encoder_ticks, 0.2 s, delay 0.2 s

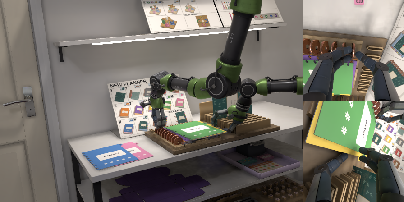R joints -48 -5 95 -4 -73 14, 435 119 837, 69 47 -55, 45 31 84, 26, tips 0 -22 146, 12 21 147, -12 21 146. L joints 16 13 83 13 -60 158, 589 349 849, -4 1 -100, 100 -4 -4, 8, tips 0 14 145, 12 -12 146, -12 -12 146. Torso joints 697. Base. Camera -796 1016 1295, 89 -41 -21, -43 -90 -8
1503,1986,3125,2001,1221,2212,26,0,-22,146,12,21,147,-12,21,146,2230,2192,2991,2192,1369,3851,8,0,14,145,12,-12,146,-12,-12,146,697,0,0,2048

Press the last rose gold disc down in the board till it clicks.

1505,1984,3126,2003,1226,2205,27,0,-22,146,12,21,147,-12,21,146,2230,2191,2986,2193,1375,3850,0,0,9,145,12,-8,146,-12,-8,146,697,0,0,2048
